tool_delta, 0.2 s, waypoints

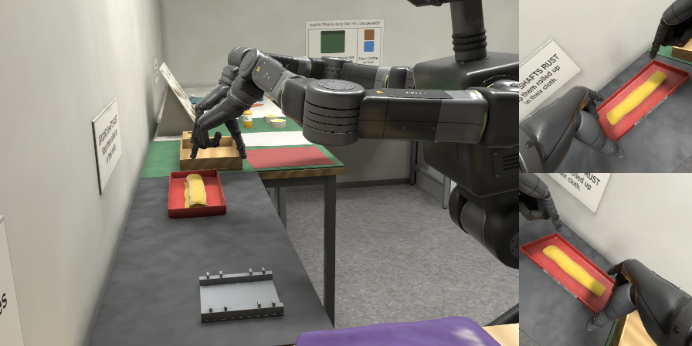R -128 282 1404, 4 99 -13, -94 0 -34, 69, tips 17 -10 124, 15 103 124, 6 44 75, -10 40 66, -21 39 59. L -102 282 1206, 0 99 14, 100 1 -8, 69, tips 15 10 124, 15 -104 124, 6 -43 75, -10 -40 66, -22 -39 60. Base. Camera 1212, -1 26 96, 100 3 0

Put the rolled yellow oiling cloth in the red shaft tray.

R496477472501500500502t498498500i500502500m500500500r500500500l500500500 L496523471499500500502t500502499i500499500m501500500r500500500l501500500 B500500500
